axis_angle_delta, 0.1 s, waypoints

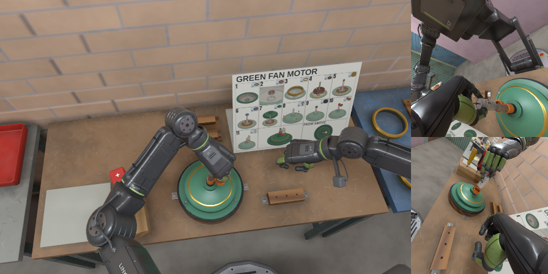R 448 -134 915, -1 0 -100, 35 94 0, 7, tips 18 31 106, 18 63 108, 7 43 74, -9 40 66, -21 39 60. L 444 89 975, 14 -25 -96, 83 55 -3, 10, tips 15 -30 124, 16 -64 126, 7 -46 63, -10 -43 56, -22 -42 51. Base. Camera 139 171 1799, 45 -6 -89, -13 -99 0

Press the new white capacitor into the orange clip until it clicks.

right position: 0.0 0.0 0.0; rotation: -0.04 -0.11 0.99 0.5; gripper: 0.8; thumb: 0.0 0.0 0.0; index: 0.0 0.1 0.0; middle: 0.0 0.1 -0.1; ring: 0.0 0.0 -0.1; little: -0.1 0.0 0.0
left position: 0.0 -0.1 -1.0; gripper: 0.0; thumb: 0.4 -3.0 -1.2; index: 0.4 3.0 -1.3; middle: 0.0 0.2 0.1; ring: 0.0 0.0 0.0; little: 0.1 0.1 0.0
base: 0.0 0.0 0.0
